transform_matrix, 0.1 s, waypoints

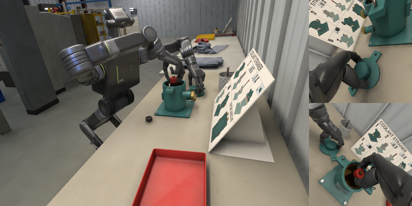R 475 -42 162, 0 0 -100, 85 52 0, 28, tips 15 24 125, 24 67 126, 6 67 126, -10 40 66, -21 40 59. L 484 168 32, 0 0 -100, -85 53 0, 68, tips 15 -5 125, 24 -88 125, 6 -88 125, -10 -41 59, -22 -39 54. Base. Camera 909 -741 436, -57 70 -43, 80 59 -10
right matrix: -0.524 0.852 -0.003 0.475 0.852 0.524 0.000 -0.042 0.002 -0.002 -1.000 0.162; gripper: 0.028; thumb: 0.015 0.024 0.125; index: 0.024 0.067 0.126; middle: 0.006 0.067 0.126; ring: -0.010 0.040 0.066; little: -0.021 0.040 0.059
left matrix: -0.530 -0.848 -0.005 0.484 -0.848 0.530 0.001 0.168 0.002 0.004 -1.000 0.032; gripper: 0.068; thumb: 0.015 -0.005 0.125; index: 0.024 -0.088 0.125; middle: 0.006 -0.088 0.125; ring: -0.010 -0.041 0.059; little: -0.022 -0.039 0.054
base: 0.000 0.000 0.000

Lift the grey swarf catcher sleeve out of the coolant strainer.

right matrix: -0.514 0.858 -0.004 0.475 0.858 0.514 -0.005 -0.042 -0.003 -0.006 -1.000 0.162; gripper: 0.013; thumb: 0.016 0.035 0.122; index: 0.023 0.059 0.124; middle: 0.006 0.062 0.123; ring: -0.010 0.040 0.065; little: -0.021 0.040 0.058
left matrix: -0.530 -0.848 -0.007 0.483 -0.848 0.530 0.002 0.168 0.002 0.007 -1.000 0.031; gripper: 0.070; index: 0.024 -0.089 0.125; middle: 0.006 -0.089 0.125; ring: -0.010 -0.041 0.064; little: -0.021 -0.039 0.057
base: 0.000 0.000 0.001
